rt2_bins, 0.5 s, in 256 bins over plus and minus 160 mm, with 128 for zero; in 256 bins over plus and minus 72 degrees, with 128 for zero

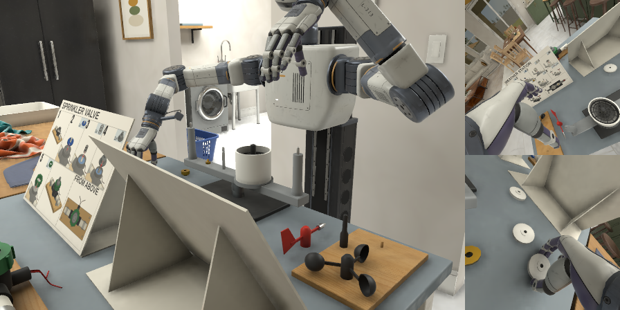R 552 -254 15, 0 0 -100, 94 34 0, 55, tips 15 11 124, 24 81 125, 6 81 125, -10 40 66, -21 39 59. L 502 291 347, 0 0 -100, -100 0 0, 96, tips 15 12 123, 21 -106 124, 4 -106 125, -13 -107 122, -28 -104 102. Camera 1124 820 417, -63 -72 -29, -74 67 -3

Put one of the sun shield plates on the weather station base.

0 128 129 146 128 128 128 155 128 134 128 128 124 128 128 123 128 128 128 125 129 128 126 128 128 128 128 128 128 0 128 128 128 128 128 128 128 128 128 128 128 128 128 128 128
